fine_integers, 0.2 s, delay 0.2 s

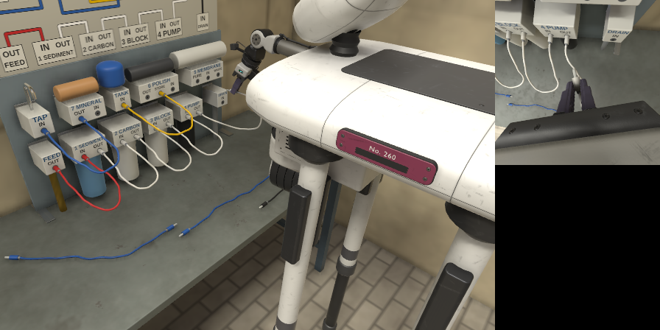R 753 -326 322, 42 15 -90, 32 -95 -1, 13. Base. Camera -154 637 855, 54 -63 -55, -74 -67 3
75333,-32612,32216,-29436,-4781,-6889,1262,0,0,0

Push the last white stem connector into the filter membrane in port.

81814,-36189,35575,-30529,77,-7210,19,9,-3,1
